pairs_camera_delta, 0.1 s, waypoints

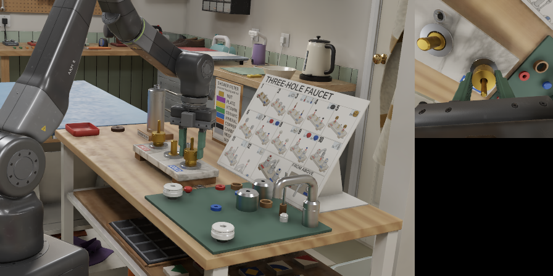R -42 38 1520, -6 97 25, 93 14 -33, 38. Base. Camera 495, 6 -97 -25

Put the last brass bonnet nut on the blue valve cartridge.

position x=+0 y=+2 z=-1 rotation rx=-0.1 ry=+0.1 rz=+0.1 grip=+14 | base forward=+0 left=+0 turn_left=+0.0
